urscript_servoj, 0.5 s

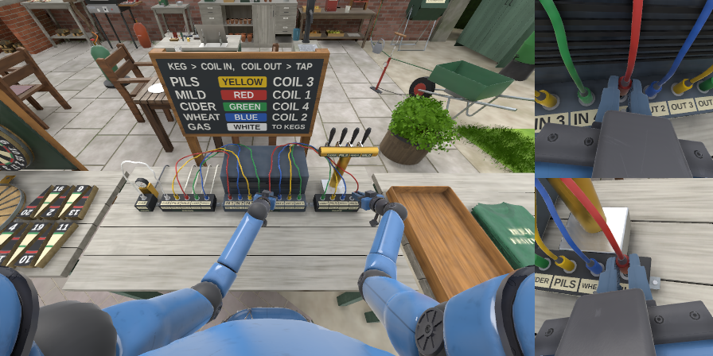R joints 35 18 70 46 -58 -64, 635 -436 108, 77 21 -60, 26 -97 0, 15. L joints -25 11 81 -13 -40 16, 637 -10 108, 77 -21 -60, -26 -97 0, 15. Torso joints 796. Base. Head 0 50. Camera 107 -1 877, 64 0 -77, 0 -100 0
servoj([0.6072, 0.3192, 1.2279, 0.8034, -1.0113, -1.1194]) # right
rq_move(214) # right
servoj([-0.4365, 0.1914, 1.4068, -0.2201, -0.6909, 0.2770]) # left
rq_move(214) # left
set_torso([0.796])
set_base([0.000, 0.000, 0.0000])
set_head([-0.0012, 0.8799])

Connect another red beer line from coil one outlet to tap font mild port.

servoj([0.6062, 0.3323, 1.1649, 0.8312, -0.9797, -1.1579]) # right
rq_move(255) # right
servoj([-0.4367, 0.1981, 1.3560, -0.2327, -0.6480, 0.2930]) # left
rq_move(255) # left
set_head([0.0003, 0.8799])
